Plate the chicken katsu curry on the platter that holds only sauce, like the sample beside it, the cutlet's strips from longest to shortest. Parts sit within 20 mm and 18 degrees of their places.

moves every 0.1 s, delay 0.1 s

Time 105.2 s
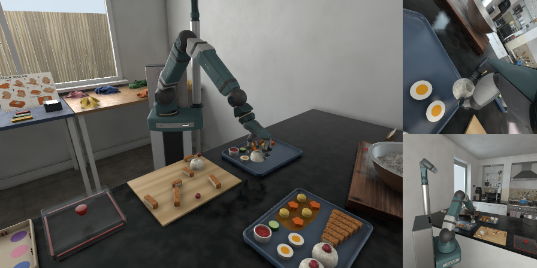C525 R560611444491599489581500441031t515514624i515577625m507544568e489510518

R500509500
R500519500
R500524500
R500522500
R499514500
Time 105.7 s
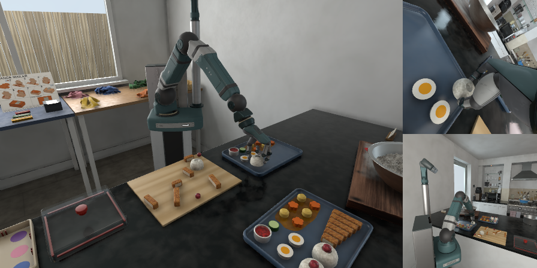C525 R560617444492599489581500441031t515514624i515577625m507544568e491512516

R500506500
R500502500
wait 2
Rt500503500i500497500
Rt500501500i500499500
Rt500499500i500501500
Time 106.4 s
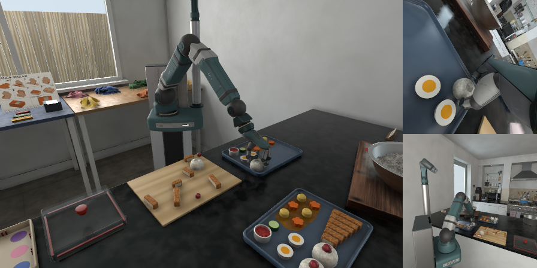C525 R560621444492599488581500441033t515513624i515578625m507544568e492513515

Rt500497500i500503500
Rt500496500i500504500
hold
Ri500503500m500500502
Ri500502500m500500504
Rm500500505
Ri500501500
R500497500
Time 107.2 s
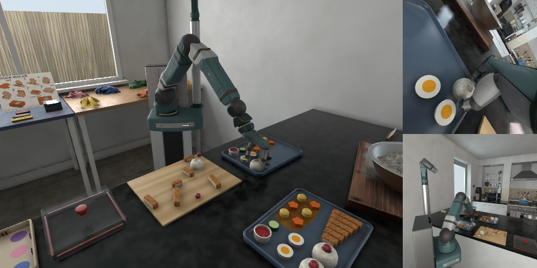C525 R560621444492599489581500441039t515509624i515583625m507544573e492513515

R500486500m500500501
R497475498500501500500t500501500
R481471489501506499500
R463474478503512499500
R450484470504516498500
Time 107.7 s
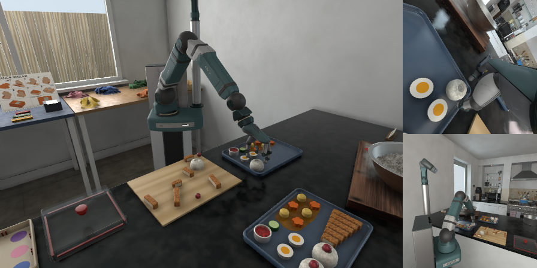C525 R558613443492599489579500438039t515510624i515583625m507544574e488510517

R443494465504519498500
R440500463504520498500
R439500462504520497500
R438500463504520497500
R437501463504520497500
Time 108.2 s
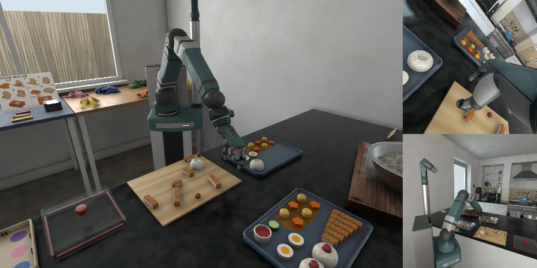C525 R527609424495600500551503414039t515510624i515583625m507544574e476508512

R436501462503520497500
R437501462503519497500
R437500463503519497500
R439501464503519497500
R447501469502516497500
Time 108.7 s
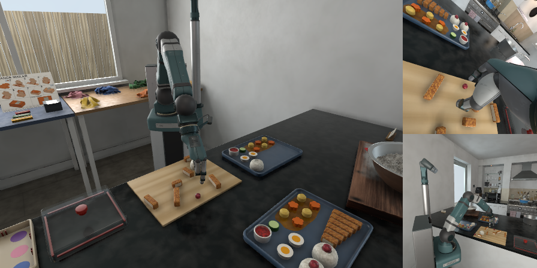C525 R499609408502600507522506403039t515510624i515583625m507544574e468511505

R458501477501512498500
R475500487500507499500
R489500495
hold
R499500500
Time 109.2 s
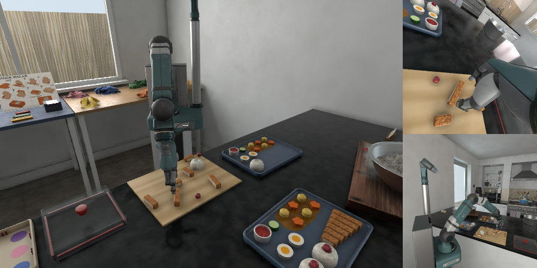C525 R482610397507599508503508400039t515510624i515583625m507544574e463514499

R500501500t500494500i500506500
R502510501500499500500t500488500i500512500
R504521501i500511500
R503527500500499500500
R502526500
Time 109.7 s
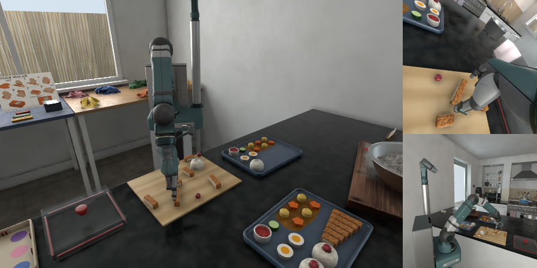C525 R483615398506599508504508400055t515499624i515595625m507544574e463516498

R501518501
R500509501
hold
hold
hold
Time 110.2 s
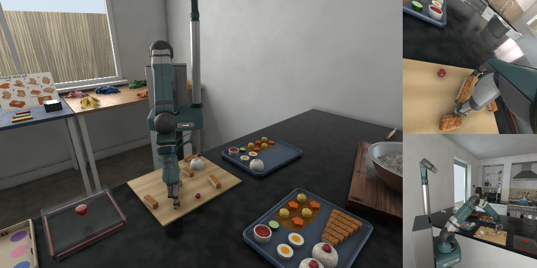C525 R483622398506599508505508400056t515498624i515595625m507544574e464519495

Rt500506500i500494500
hold
Rt500506500i500495500
Rt500502500i500499500
Rt500505501i500495501m500500499
Rm500500497
R500500500500503498500i500494500
R500500500500509494500m500500497
R499501500499517489500t500505500m500500497
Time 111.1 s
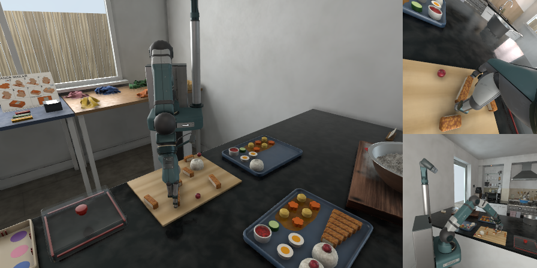C525 R483622398507599508503508400049t515503625i515590626m507544572e464519495

R499501500497524484500
R499502502495528480500
R499502502493529477500
R499502503491527477500
R499503503491522480500
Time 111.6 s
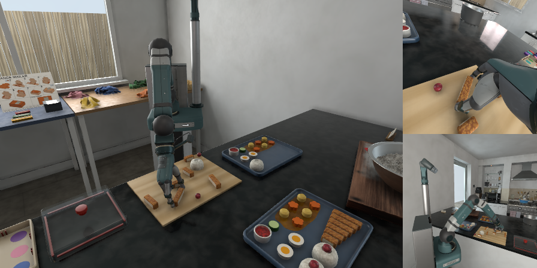C525 R484622398537592492464507407048t515503624i515590625m507544569e462517497

R499496502493514486500
R499483500496507493500
R508472506499500498500
R524470517501494501500
R540477527501489503500
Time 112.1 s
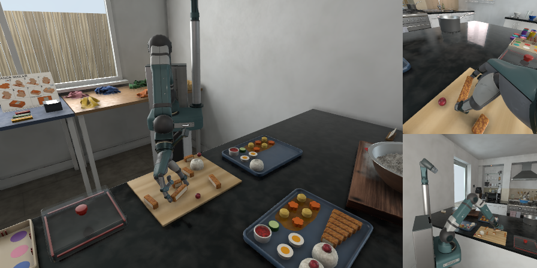C525 R485616398553581474446508416048t515503624i515590625m507544569e462513502

R551489533501487503500
R555498536502485503500
R557501537502485503500
R558501538501484503500
R559501539501484503500
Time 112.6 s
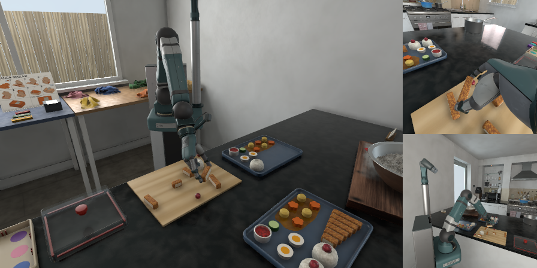C525 R509610415552584488466507406048t515503624i515590625m507544569e469506512

R559500539501483503500
R559500538501483503500
R559501538500483503500
R559501539500483503500
R559500539500483503500
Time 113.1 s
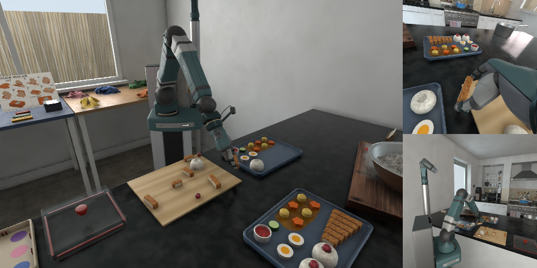C525 R538611435548587503494507400048t515503624i515590625m507544569e477505518

R560500540500484503500
R560501540500484503500
R559501540500484503500
R559500540500484503500
R559500540499484503500
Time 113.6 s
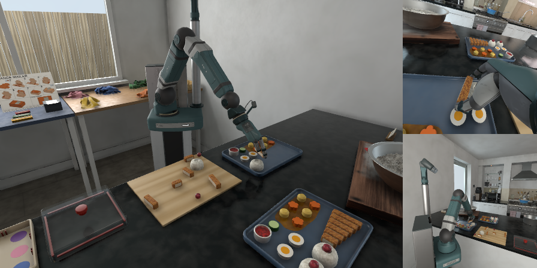C525 R570611458539590517526507404048t515503624i515590625m507544569e490508523

R559501540499485503500
R558501540499485502500
R553501536499487502500
R544500531499489502500
R530500521500493501500
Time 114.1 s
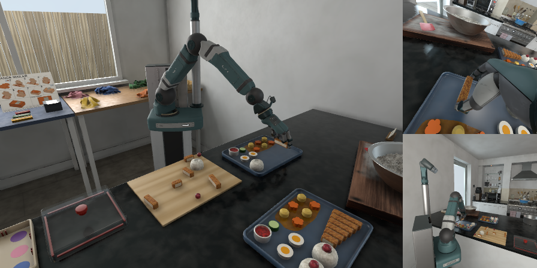C525 R598612477529593525550508414048t515503624i515590625m507544569e503515526

R514500511500497500500
hold
hold
hold
R500509500
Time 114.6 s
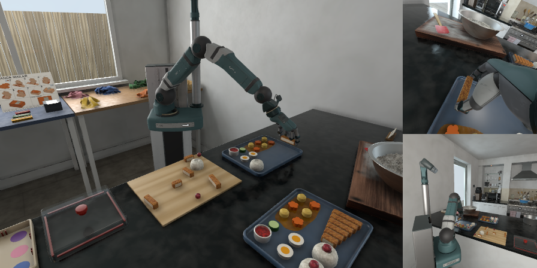C525 R603612481527593526553508416048t515503624i515590625m507544569e505516527

R500518500
R500524500
R500522500
R499515500
R499506500
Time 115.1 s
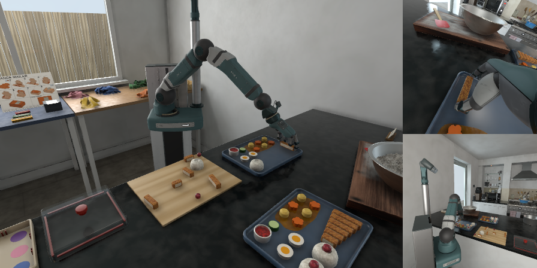C525 R604620481527593526553508416048t515503624i515590625m507544569e508519525

R500501499
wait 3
Rt501503500i501497500
Rt500501500i500499500
Rt500499500i500501500
Rt500497500i500503500
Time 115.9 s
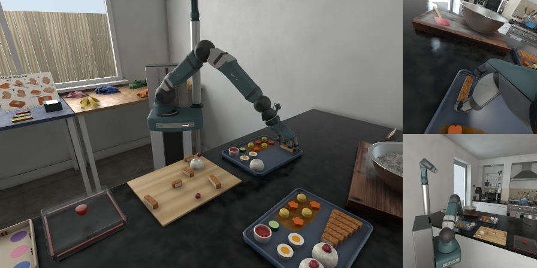C525 R604622481527593526553508416049t515503624i515591625m507544569e509520525

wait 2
Rt500501500i500501500m500500502
Rt500501500m500500504
R499498500m500500504
R499486500m500500503
R497474498
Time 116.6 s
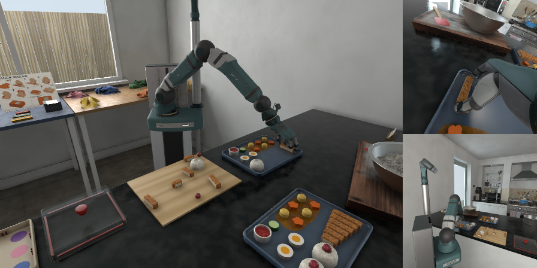C525 R604622481527593526553508416052t515501624i515593625m507543572e509520525

R482469488498500501500
R465474476496500503500t500499500m500500501
R451484466495501504500
R445494462494502505500
R444499460494502505500
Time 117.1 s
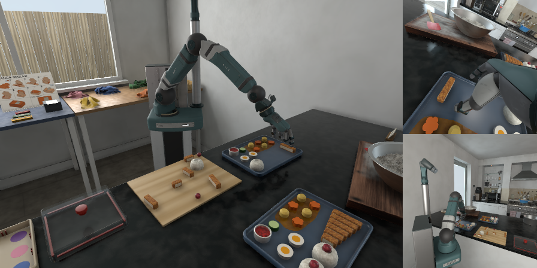C525 R591610472524595521552505415052t515501624i515593625m507543574e499512525

R443500459494502506500
R442500459495502506500
R443500459495503506500
R442500459495503506500
R441500458495503506500
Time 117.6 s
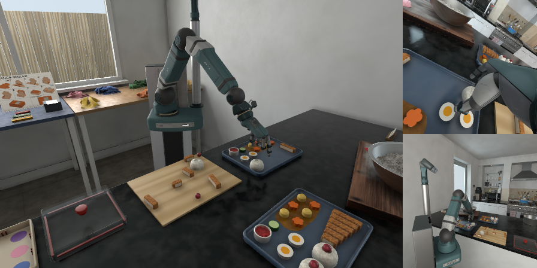C525 R562610451516598510549501413053t515501624i515593625m507543574e487507521

R441500458496503507500
R442501458496503507500
R442501458496503507500
R443500459496503507500
R450500465497502506500
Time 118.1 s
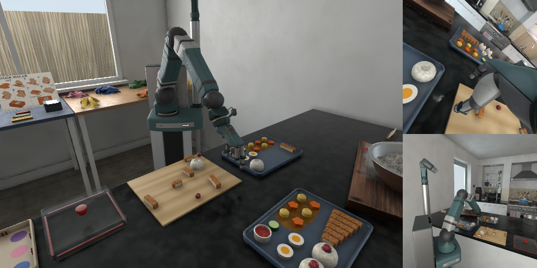C525 R529610428504600502543500410053t515501624i515593625m507543574e476507514

R461500473498502505500
R476500484
hold
hold
hold
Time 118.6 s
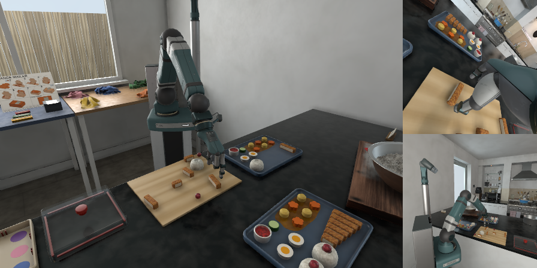C525 R516610418498600499541500409053t515501624i515593625m507543574e473508511

hold
hold
R500511500t500501500i500499500
R500522500500499500500
R500528500
R500525500
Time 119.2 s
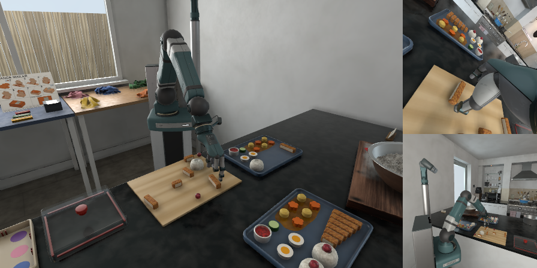C525 R516614418498600499541500409052t515501624i515593625m507543574e474509509

R500517500
R500508500
R500502500
hold
hold
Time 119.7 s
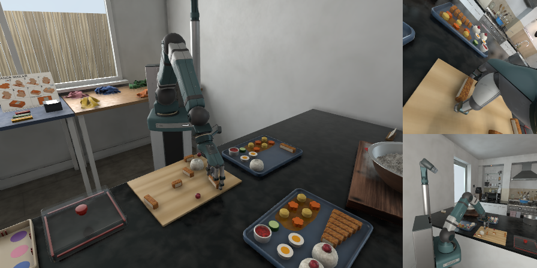C525 R516622418498600499542500409051t515501624i515592625m507543574e475512506

Rt500505500i500493500
hold
Rt500505500i500493500
Rt500505500i500494500
Rt500502500i500496500
Rt500504500i500495500m500500498
R500500500501503498500t500505500m500500497
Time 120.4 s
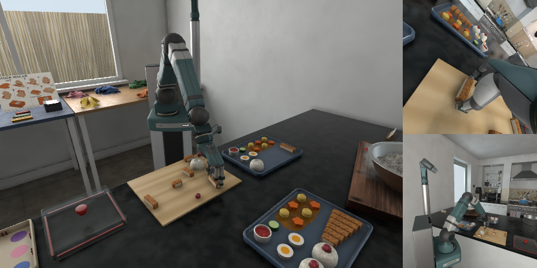C525 R516622418498600499542500409044t515506624i515585625m507543574e475512506

R499500500502510493500m500500497
R499501500503518487500m500500497
R499501500504526481500
R499501501504529478500
R498502501502526478500
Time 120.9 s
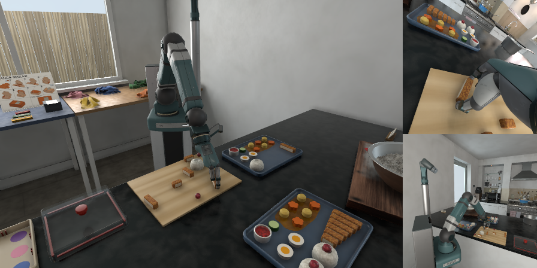C525 R517622419523597501508499400043t514506624i515585625m507544570e474512506

R498495501501519484500
R499483501500509492500t501504500m500500499
R508473506500500498500
R523470516500494501500
R538477526500490501500
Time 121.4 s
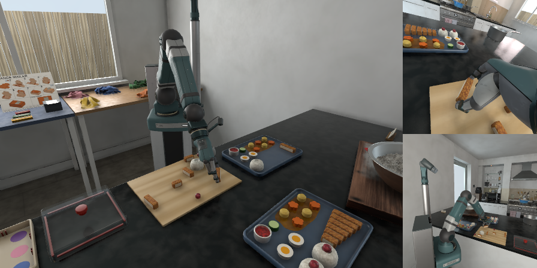C525 R519614420537593497493500400043t515506624i515585625m507544569e473509510

R548489533500487501500
R554498537500486502500
R556501538500485502500
R557502539500486501500
R557502539500486501500
